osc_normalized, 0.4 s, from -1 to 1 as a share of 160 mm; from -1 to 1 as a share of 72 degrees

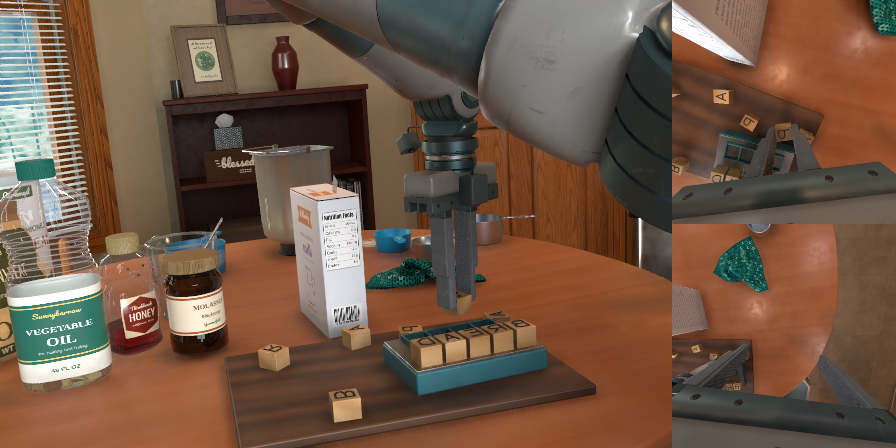R 689 75 267, 0 0 -100, 0 -100 0, 128. L 580 269 67, 0 0 -100, 59 -81 0, 28. Camera -288 476 345, 98 -7 -19, -8 -99 -8

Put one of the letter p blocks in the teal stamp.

[0.000, 0.000, 0.000, 0.000, 0.000, 0.000, -1.00, -0.125, -0.028, 0.080, -0.001, -0.001, -0.448, 1.00]
